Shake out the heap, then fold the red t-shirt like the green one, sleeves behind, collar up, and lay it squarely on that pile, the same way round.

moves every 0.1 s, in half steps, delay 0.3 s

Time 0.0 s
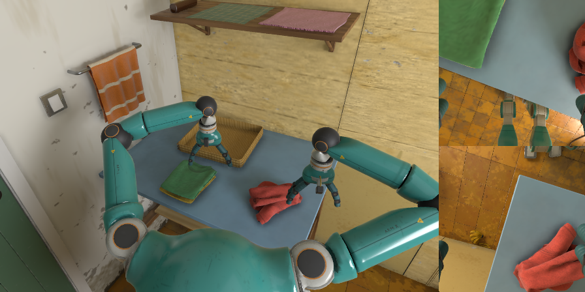C537 R567677414499600499402500518126t500425646i512574647m488574647e622635365 L484676464500600500598500483126t500575645i512426647m488426647e414630442

hold
B502502497
B506507488
B512514477
B519521466
B524526458
B527530452
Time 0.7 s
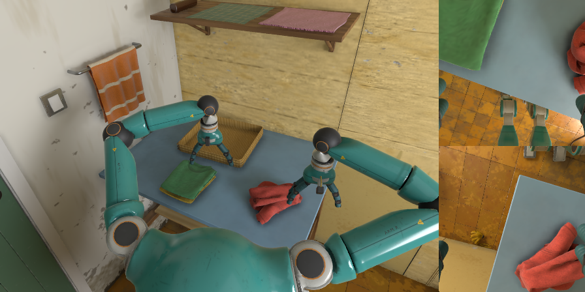C537 R567677414499600500402499522126t500425646i512574647m488574647e620635363 L486676467500600500598500479126t500575645i512426647m488426647e415630447

B529532449
B529532448
B528530450
B526527455
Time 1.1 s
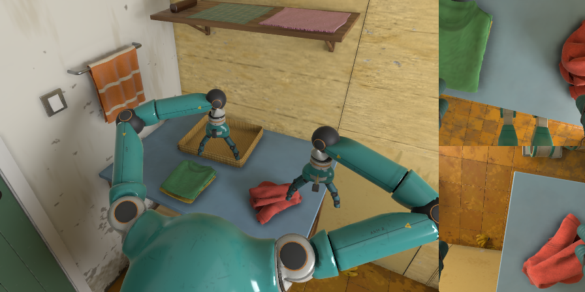C537 R567677416499600500406499535126t500425646i512574647m488574647e613635358 L494676480500600500594500466126t500575645i512426647m488426647e422630470

B521522462
B515517472
B509511482
hold
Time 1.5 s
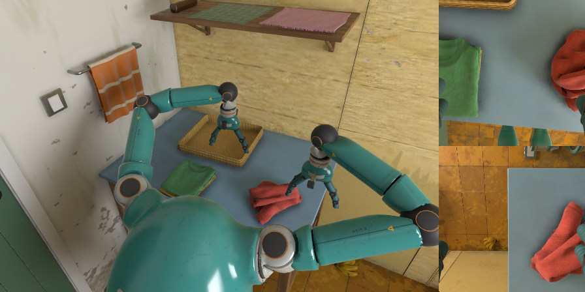C537 R568677418499600499413500549126t500425646i512574647m488574647e605635354 L505676492500600500588500452126t500575645i512426647m488426647e431630491

hold
hold
hold
hold
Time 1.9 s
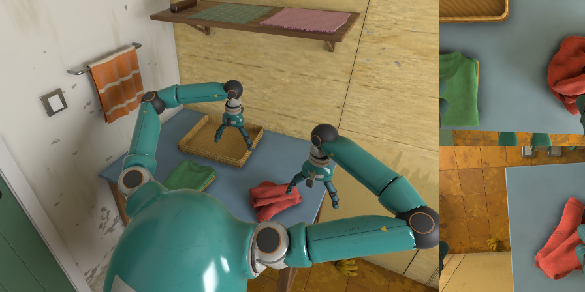C537 R568677418499600500414500551126t500425646i512574647m488574647e603635353 L507676493500600500587500450126t500575645i512426647m488426647e434630496

hold
hold
Rt500501500i500499500m500499500 Lt500499500i500501500m500501500
R502504504500494500500 L502502499500494500500
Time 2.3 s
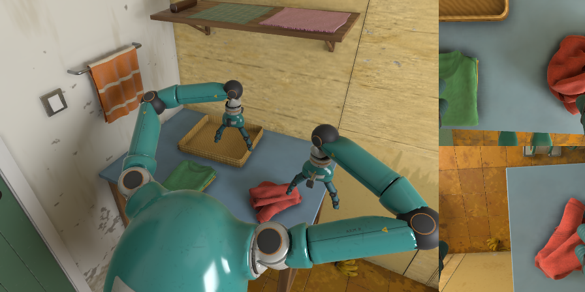C537 R568677418499600500414500551126t500425646i512574647m488574647e603635353 L507676493500600500587500450126t500575645i512426647m488426647e433630495

R505508507500486500500t500503500i500498500m500498500 L505504498500486500500t500497500i500503500m500503500
R507514512500478500500t500507503i500495502m500495502 L508508494500478500500t500493503i500506502m500506502
R511518515500472500500t500503500i500497500m500497500 L510510493500472500500t500497500i500503500m500503500
R512520517500466500500t500507502i500495502m500495502 L512510493500468500500t500493502i500505502m500505502
R512520517500464500500t500516503i500487503m500487503 L512510493500464500500t500483503i500512503m500512503
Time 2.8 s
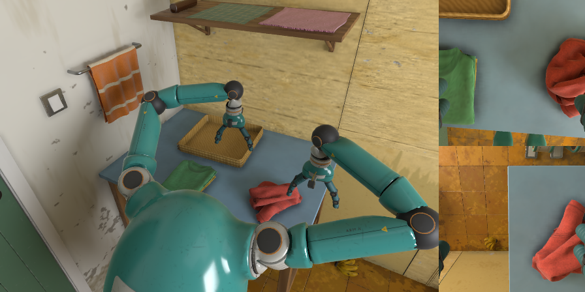C537 R569679419499600500409500542126t500428646i512571647m488571647e603635354 L508677492500600500591500459126t500572646i512429647m488429647e434630495

R510522518500464500500t500501499i500499499m500499499 L514512492500464500500t500498499i500501499m500501499
R511522519502466499500t500506501i500495501m500495501 L514512492500466500500t500494501i500505501m500505501
R513522519502466499500t500493497i500505497m500505497 L512510493500466500500t500507496i500495497m500495497
R513520519500464500500t500498498i500501498m500501498 L512510493500464500500t500502499i500499499m500499499
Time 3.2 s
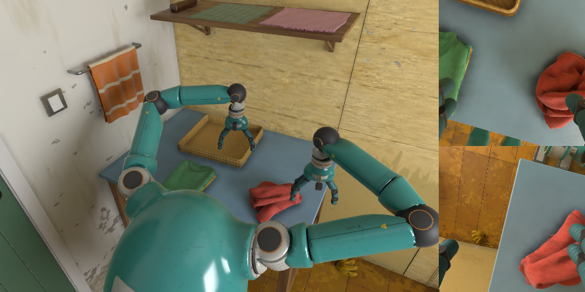C537 R571684423499600499401499517105t500440649i512562650m488562650e604636356 L511679491500600500599500484105t500560649i512438649m488438649e437630495

R513520519500464500500t500499498i500501498m500501498 L514512492500464500500t500489501i500509501m500509501e511494495
R513522519502464499500t500504499i500498499m500498499 L514512492500466500500t500497499i500502499m500502499e508492494
R512522517502464499500i500496499m500496499 L512510493500466500500i500502499m500502499e511494495
R512522517500466500500t500504500i500496500m500496500 L512510493500464500500t500502498i500500498m500500498e511496495
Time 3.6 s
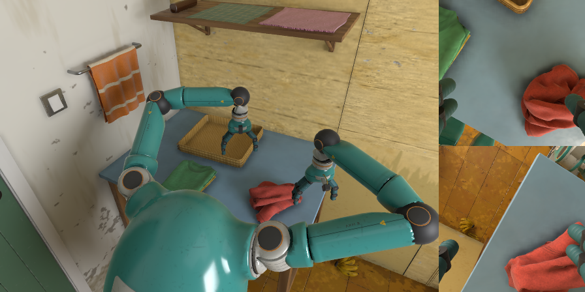C537 R574689428499600500401499486111t500436646i512564647m488564647e605638359 L514682489500600500599500514103t500559648i512439648m488439648e440630494

R513520519500466500500i500495500m500495500 L512512493500464500500i500502499m500502499
R513522519500464500500t500501499i500495500m500495500e501502513 L514512492500466500500t500498500i500504500m500504500
R513520519502464499500t500501499i500495500m500495500e499498513 L514510492500466500500t500497500i500501500m500501500
R510520518502464499500t500502500i500495500m500495500 L512510493500464500500t500491501i500508501m500508501
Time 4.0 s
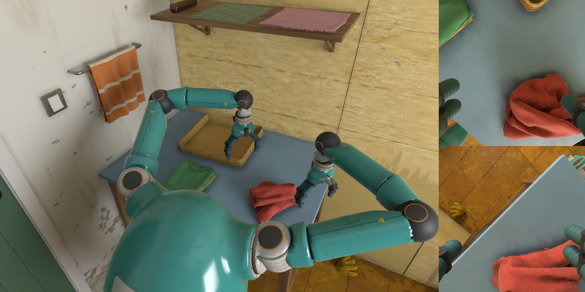C537 R576694431499600500407499464103t500440646i512560647m488560647e605639361 L517684487500600500593500537102t500560646i512440647m488440647e442629493

R512522517500464500500t500503500i500496500m500496500 L512510493500464500500t500499500i500503500m500503500
R513522519500466500500t500503500i500495500m500495500 L514512492500466500500t500498500i500504500m500504500
R513522519500466500500t500504500 L514512492500466500500i500503499m500503499
R513520519502464499500t500503500i500495500m500495500 L512510493500464500500t500498499i500504499m500504499
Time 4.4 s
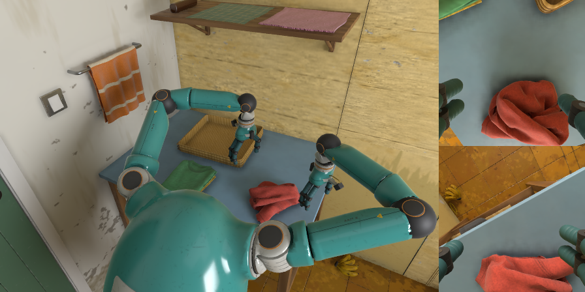C537 R579698435499600500420499440095t500442646i512554647m488554647e605640364 L519687486500600500580500561091t500554646i512446647m488446647e445628492

R512520517502466499500t500504500 L512510493499466498500i500504500m500504500
R509520516499468498500i500497500m500497500 L510510493500470500500t500497499i500504500m500504500
R508516514499476498500t500504500i500498500m500498500 L508508494500476500500t500497500
R506510508500484500500t500504500 L507506497502484499500t500496500
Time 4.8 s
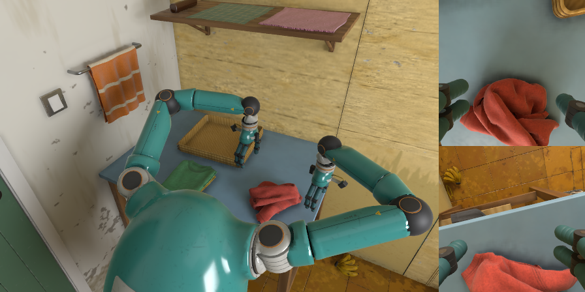C537 R582703439499600500439500421087t500446646i512550646m488550646e606642367 L522689484500600500561500579087t500553645i512449646m488449646e448628491

R502504504t500506500i500494500m500494500 L504504498500492500500t500496500i500504500m500504500
Rt500514500i500488500m500488500 Lt500487500i500511500m500511500
Rt500502500i500498500m500498500 L498500501500500500500t500498500i500503500m500503500
Rt500497500i500504500m500504500 Lt500502500i500497500m500497500
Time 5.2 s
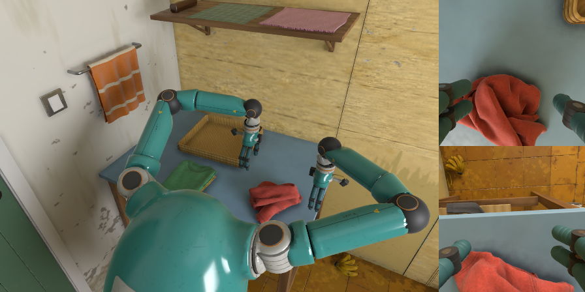C537 R583706441500600500450499413080t500451645i512547646m488547646e606643369 L524690483500600500550500587080t500550645i512452646m488452646e450627491

Li500494500m500494500
R500500500500498500500t500498500i500503500m500503500 Lt500502500i500497500m500497500
R500498511499496498500 L497500499500496500500i500499500m500499500
R500494526497492497500i500499500m500499500 L491502495500490500500t500498500i500501500m500501500
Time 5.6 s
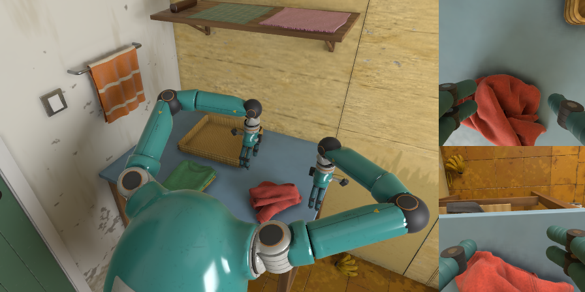C537 R583706441500600500450500414076t500453646i512546647m488546647e606643369 L524690483500600500550500587077t500548645i512454647m488454647e450628491

R499490546492482497500t500502500 L483504490500480500500t500496500i500502500m500502500
R497486567489474496500t500511499i500491500m500491500e482488584 L477504486500472500500t500491500i500507500m500507500
R495486579487472495500t500504500i500496500m500496500 L473504483500466500500t500498500i500502500m500502500
R493488579485470496500t500504500i500495500m500495500 L470506482500464500500t500486499i500512499m500512499e474482496
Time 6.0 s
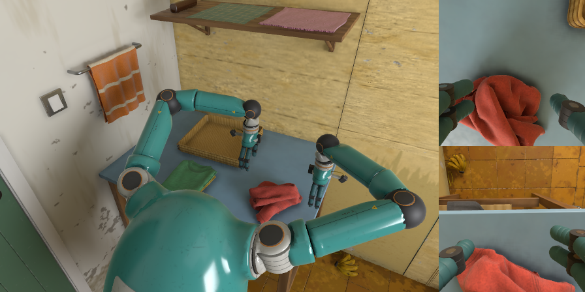C537 R583704446501600497457498410076t500453646i512546647m488546647e605643377 L522691482500600500542500591076t500547645i512454647m488454647e448627491

R489494575485468496500t500505500i500495500m500495500 L470508481500462500500t500499500i500501500m500501500
R485496570485468496500t500505500 L471506478500462500500t500493500i500506500m500506500
R480496563483470496500t500505500i500495500m500495500 L471506478500462500500t500503500i500499500m500499500
R476498554481472497500t500505500i500495500m500495500 L472508477500462500500t500500501i500501500m500501500
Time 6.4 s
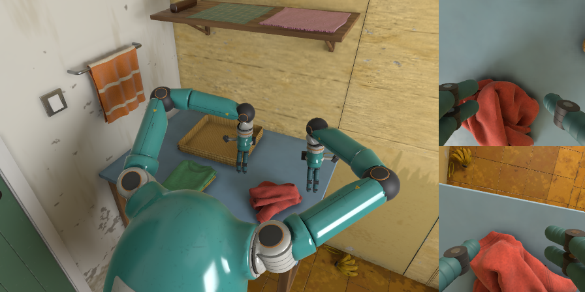C537 R581702463506599487478488403064t500459645i512540647m488540647e598642398 L516692478500600501517499599058t500537645i512462646m488462646e443623490

R471500543481472497500t500505500i500495500m500495500 L474508476497464499500t500501500i500501500m500501500
R465502535481472497500t500505500i500495500m500495500e445502563 L474508474497464499500t500499500i500501500m500501500
R462508528480472500500t500504500i500495500m500495500e442498558 L474506474499464498500t500496499i500503500m500503500
R460514524478474501500i500497500m500497500e437498556 L475508474497464497500t500486498i500510499m500510499
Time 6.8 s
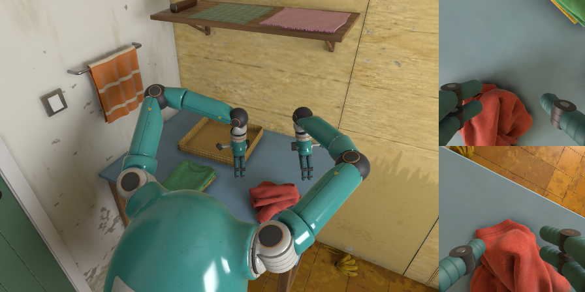C537 R576702475512596475500475403052t500466645i512534647m488534647e587644416 L510694473500600500488500599059t500538646i512462646m488462646e438621490

R460522524477476502500t500513497i500490498m500490498e431506557 L475508474495462493500t500498500i500502500m500502500e473500503
R458530523477476502500t500503500i500496500m500496500e427514554 L475508474492462492500t500487498i500511499m500511499e467502504
R456536519477478502500t500507499i500494499m500494499e427526552 L475510474490466493500t500502501i500500501m500500501
R459536516477480503500t500513497i500489498m500489498e427532547 L477508473490468491500t500501501
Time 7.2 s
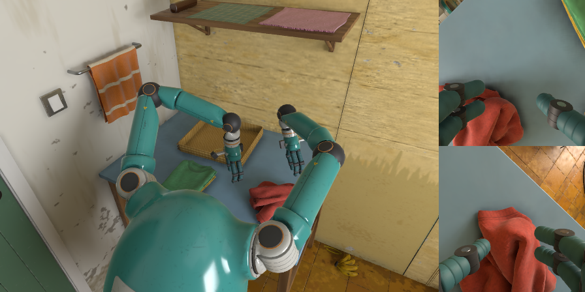C537 R567704480518591462519459411041t500471645i512529646m488529646e572644429 L504696467504600499461502592044t500529645i512468646m488468646e433619489

R466534513482482504500t500498501i500500501m500500501e438532538 L481506478492472492500i500499500m500499500
R475526507486488502500i500503501m500503501 L486506484493480494500
R486514502492494501500 L493504490497488497500i500501500m500501500
R494504501
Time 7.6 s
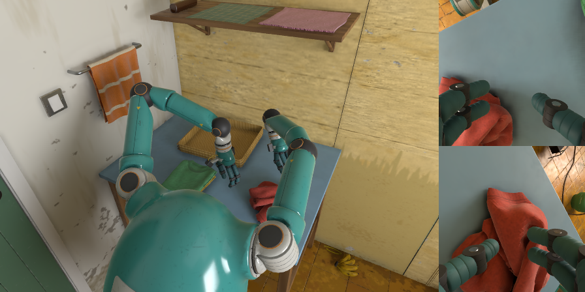C537 R558711483523584451533446423021t500482643i512520645m488520645e557650439 L500698462511599494440511580044t500530645i512469647m488469647e426619489

hold
hold
hold
R502502499
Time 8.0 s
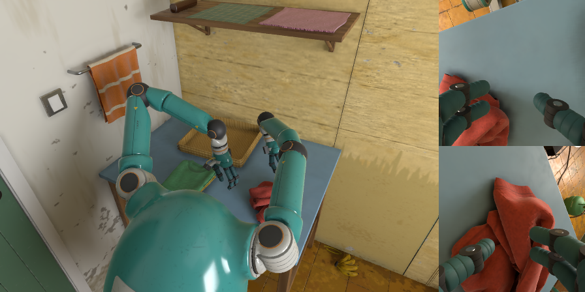C537 R556713483524582449535443426036t500473646i512526647m488526647e554653440 L499698460512599494436513576044t500531646i512470647m488470647e425619489

R503506497
R502510495
R504510494
R504510494
R504510494
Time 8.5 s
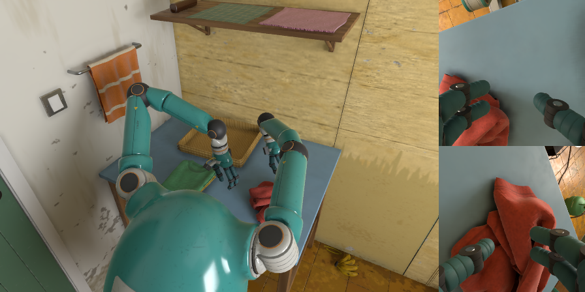C537 R557714483524582449535443426036t500473646i512526647m488526647e555653440 L499698460512599494436513576044t500531646i512470647m488470647e425619489

R502510495
R502508495
R502508495
R504510494
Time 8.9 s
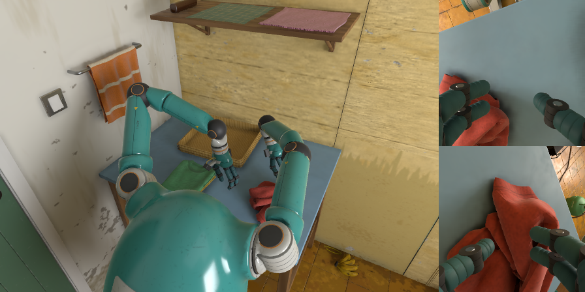C537 R557717482524582449535443426036t500473646i512526647m488526647e557653439 L499698460512599494436513576044t500531646i512470647m488470647e425619489

R504510494
R502508495
R502508495
R502510495
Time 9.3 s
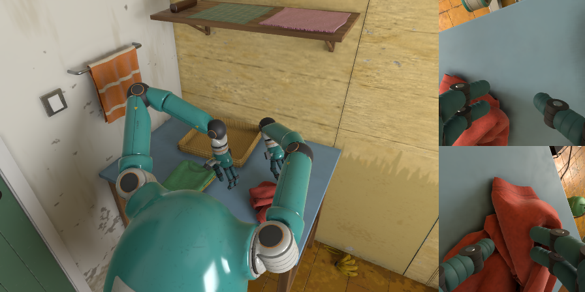C537 R558719480524582449535443426036t500473646i512526647m488526647e559653439 L499698460512599494436513576044t500531646i512470647m488470647e425619489

R504510494
R504510494499500498500
R504510494
R502510495
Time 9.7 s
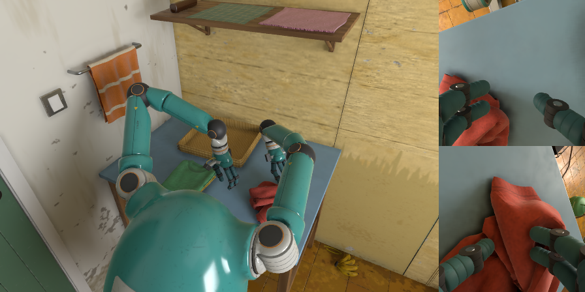C537 R558721479524582449535443426036t500473646i512526647m488526647e560654438 L499698460512599494436513576044t500531646i512470647m488470647e425619489

R502508495
R503508497
hold
R502502499
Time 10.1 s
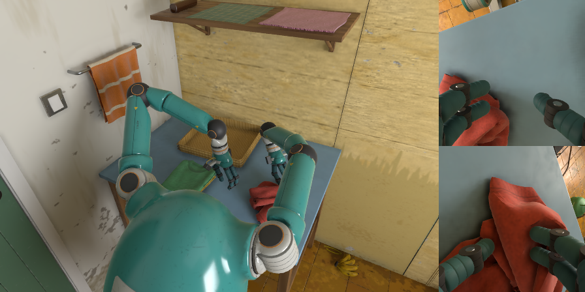C537 R559723478525582448535443426036t500473646i512526647m488526647e561654438 L499698460512599494436513576044t500531646i512470647m488470647e425619489

hold
hold
hold
Rt500502500i500499500m500499500
Rt500510497i500493498m500493498
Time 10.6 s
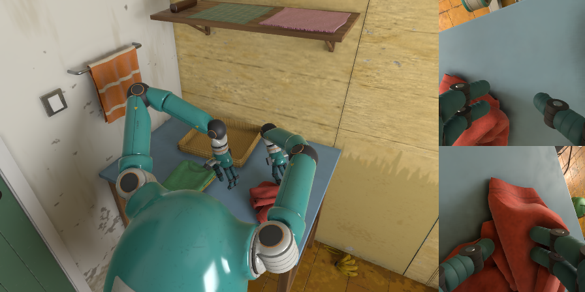C537 R560723478525582448535443426036t500474646i512526647m488526647e562655437 L499698460512599494436513576044t500531646i512470647m488470647e425619489

Rt500517494i500487496m500487496
Rt500519493i500485496m500485496
Rt500515495i500487497m500487497
Rt500507499i500493499m500493499
Rt500500502i500498501m500498501
Rt500497503i500501502m500501502
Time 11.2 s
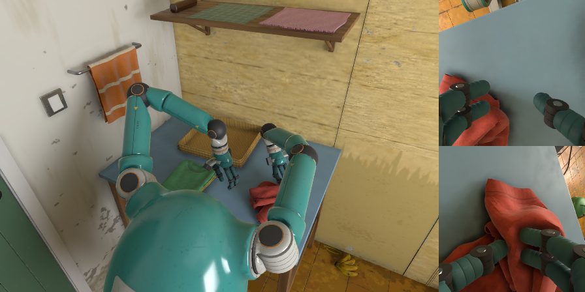C537 R560723478525582448535443426003t500492639i512512643m488512643e562655437 L499698460512599494436513576044t500531646i512470647m488470647e425619489

Rt500496503
Rt500495503i500503502m500503502
Rt500492503i500505502m500505502
Rt500491503i500506502m500506502
hold
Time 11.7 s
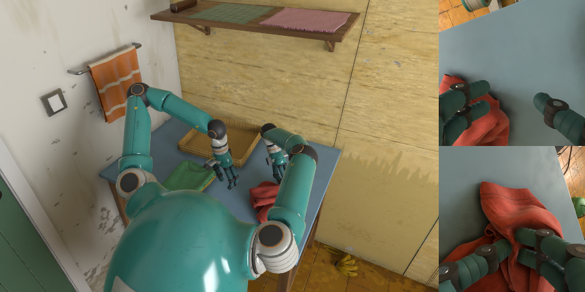C537 R560723478525582448535443426005t500490643i512512645m488512645e562654437 L499698460512599494436513576044t500531646i512470647m488470647e425619489

Rt500496501
Rt500501500i500499500m500499500
Rt500501500i500499500m500499500
Rt500505498i500497499m500496499
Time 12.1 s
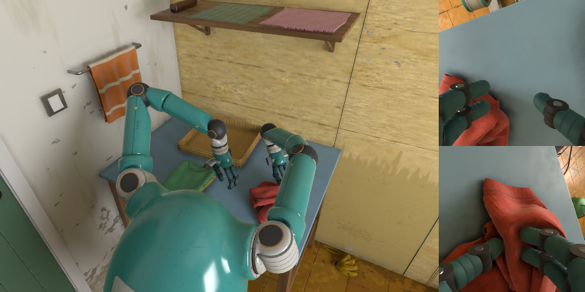C537 R560723478525582448535443426017t500483645i512516646m488516647e562654437 L499698460512599494436513576044t500531646i512470647m488470647e425619489

Rt500509497i500494498m500493498
Rt500509497i500493498
Rt500505499i500496499m500496499
Rt500500501m500499500
Ri500501501
Rt500498501m500501501
Rt500498501
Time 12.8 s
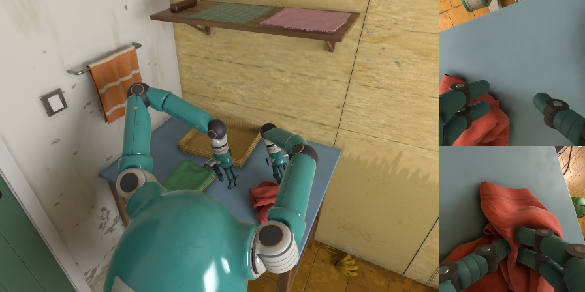C537 R560723478525582448535443426004t500490644i512511645m488511645e562655437 L499698460512599494436513576044t500531646i512470647m488470647e425619489

hold
Rt500498501i500501501m500501501
Rt500501500i500499500m500499500
Rt500507497i500495498m500495498
Rt500511495i500491496m500491496
Rt500509496i500493497m500493497
Rt500512494i500490496m500490496
Rt500517491i500487494m500486494
